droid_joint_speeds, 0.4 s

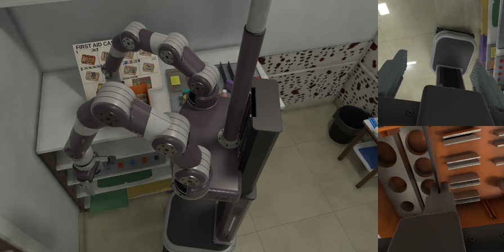R joints 18 52 25 73 1 30 52, 491 -324 74, -1 1 -100, -94 -34 0, 2. L joints -2 23 20 108 0 29 2, 419 179 212, 0 0 -100, 0 -100 0, 94. Torso joints 816. Base. Camera 38 611 1168, 6 -60 -80, -99 -12 2

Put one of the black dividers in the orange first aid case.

[0.00, 0.06, 0.01, -0.03, 0.00, -0.04, 0.00, 1.00, 0.00, 0.00, 0.00, 0.00, 0.00, 0.00, 0.00, 0.00, 0.000, 0.000, 0.000, 0.000]
